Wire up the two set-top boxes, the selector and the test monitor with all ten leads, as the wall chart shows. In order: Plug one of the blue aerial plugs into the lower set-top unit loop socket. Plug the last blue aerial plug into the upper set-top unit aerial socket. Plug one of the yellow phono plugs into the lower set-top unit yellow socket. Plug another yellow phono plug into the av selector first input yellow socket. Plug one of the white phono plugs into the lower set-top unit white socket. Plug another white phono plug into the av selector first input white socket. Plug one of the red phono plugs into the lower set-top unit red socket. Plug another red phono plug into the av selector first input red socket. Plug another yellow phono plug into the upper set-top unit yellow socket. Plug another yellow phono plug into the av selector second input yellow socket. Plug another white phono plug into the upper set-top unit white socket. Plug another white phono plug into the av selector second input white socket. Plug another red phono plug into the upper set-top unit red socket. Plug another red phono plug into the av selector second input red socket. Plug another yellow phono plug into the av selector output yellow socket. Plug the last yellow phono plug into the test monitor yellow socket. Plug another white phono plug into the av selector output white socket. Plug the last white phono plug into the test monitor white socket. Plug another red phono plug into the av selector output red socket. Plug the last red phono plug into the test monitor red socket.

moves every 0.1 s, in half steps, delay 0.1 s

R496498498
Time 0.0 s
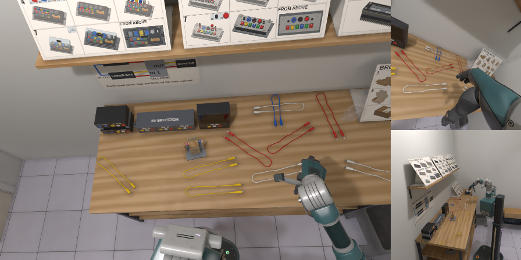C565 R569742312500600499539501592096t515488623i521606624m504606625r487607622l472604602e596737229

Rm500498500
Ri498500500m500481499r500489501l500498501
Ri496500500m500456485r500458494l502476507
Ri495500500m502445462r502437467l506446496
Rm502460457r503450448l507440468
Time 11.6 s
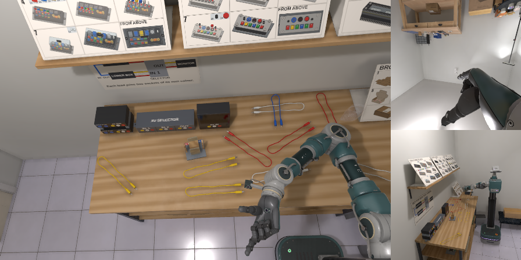C565 R513699266427439469517528405072t515488623i515606624m506543574r490540566l479539560e609746349

R464546559434512420500
R470536565430516425500
R481510568437520438500
R492474566448522458500e522488504
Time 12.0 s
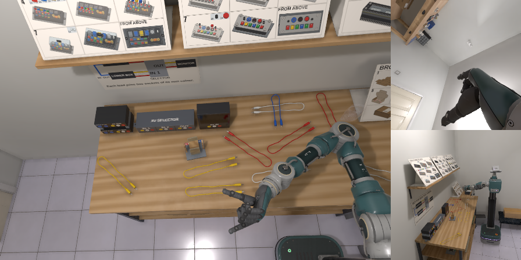C565 R505708281402482498508471405072t515488623i515606624m506543574r490540566l479539560e616744349

R505442560465524475500e513490502
R517424555477522486500e510496502
R525422555484520491500e508498500
R532434563486520488500e510508499
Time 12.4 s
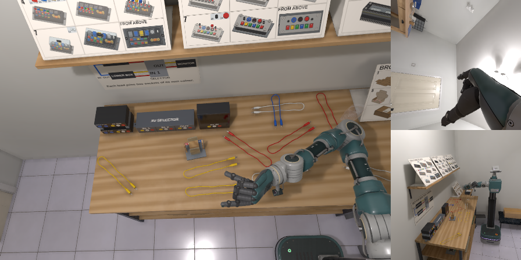C565 R505697295401502515486449415072t515488623i515606624m506543574r490540566l479539560e618742350

R536460576484522482500
R536502594478522469500
R535548608470522457500
R541584614462522448500e545546484
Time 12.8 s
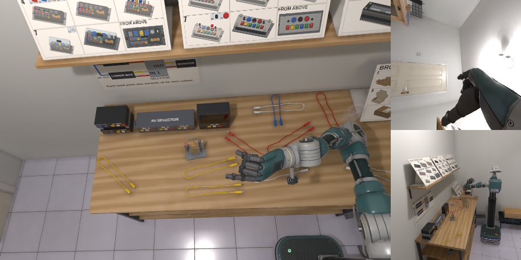C565 R512694314407522529464443426072t515488623i515606624m506543574r490540566l479539560e622748348

R548610610458522444500e553542482
R561626601458520444500e557544476
R574630589456520445500e558544472
R585626577455520447500e561534472
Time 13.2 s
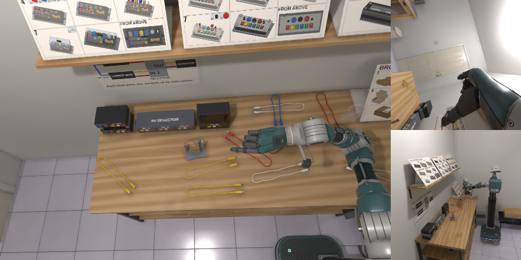C565 R524719338429564528432445452072t515488623i515606624m506543574r490540566l479539560e634757343

R594618563457518450500e561526472
R601608549460516453500e558520472
R604594538463516455500e555514472
R603580528465514458500e550508474
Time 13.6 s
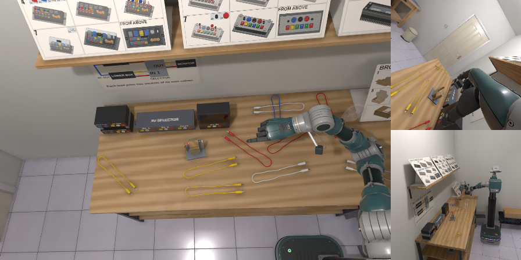C565 R545745350460591511410463477072t515488623i515606624m506543574r490540566l479539560e647763337

R601566520468512464500e550506474
R596554514472510469500e545502476
R587544508475510472500e539500478
R581534503477508475500e536496481
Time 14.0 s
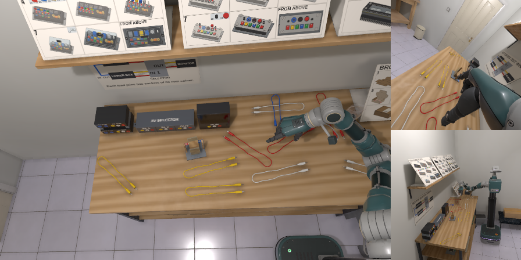C565 R567759354483598492402483491072t515488623i515606624m506543574r490540566l479539560e657764331

R569526500480506480500e531496483
R558518499482506483500
R548514497488504487500
R537510496491504490500
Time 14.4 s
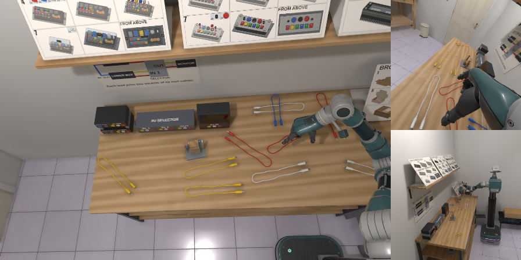C565 R582764354496597478400495498072t515488623i515606624m506543574r490540566l479539560e663764327

R526506496493502493500
R513502496
R504500499500500497500
hold
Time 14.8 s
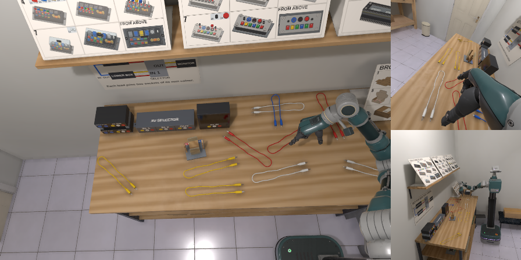C565 R587765354499597474400499500072t515488623i515606624m506543574r490540566l479539560e664763326

hold
R497500497
hold
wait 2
R497498494
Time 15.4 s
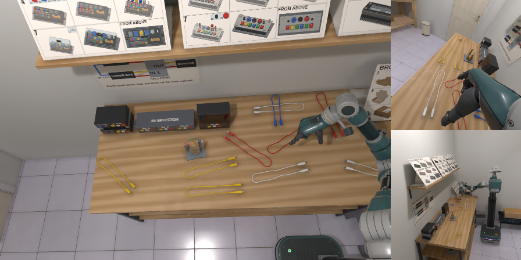C565 R587765354500597475400500500072t515488623i515606624m506543574r490540566l479539560e664763326

hold
hold
hold
R498514518t500505501i500495501
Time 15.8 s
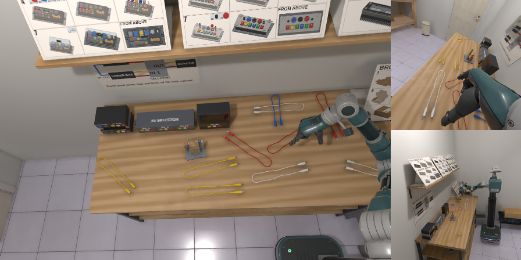C565 R587765353500597475400500500072t515488623i515606624m506543574r490540566l479539560e664763326

R499528541t500511502i500490502
R499544568t500509502i500492502
R498556585500500500500t500520502i500481503m500500498r500500498l501501498
R498562593t500502500i500497500m501500500r500500499l500501500
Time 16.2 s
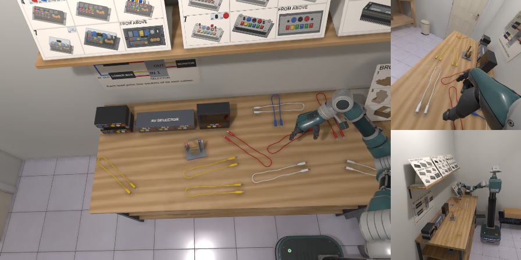C565 R587774367500597474400500500052t515501626i515593627m506544574r490540566l479539559e661763329

R499562595500500500500t500507501i500493501m500500499l500500499
R499560595t501520499i501480499m500500497r500500498l500500498e458476537
R499560595t500496499i500504499m500500501r500500501l500500501
R499560595t500505499i500495499m500500499r500500499l501500500
